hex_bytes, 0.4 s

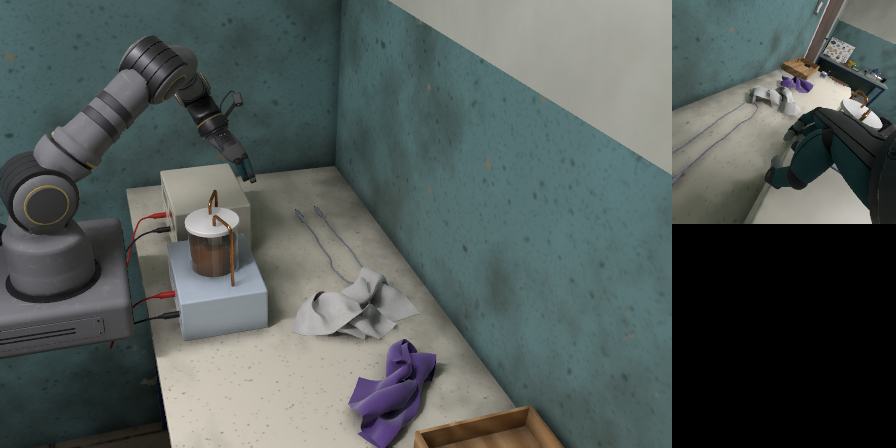R -154 677 1357, 37 91 17, 41 1 -91, 15, tips 14 20 91, 14 59 91, 6 37 62. Base. Camera 836, 2 50 87, 100 -4 0

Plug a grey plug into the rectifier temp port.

8CA7AA9709957F14BCD00800800800800800800800800800800800800
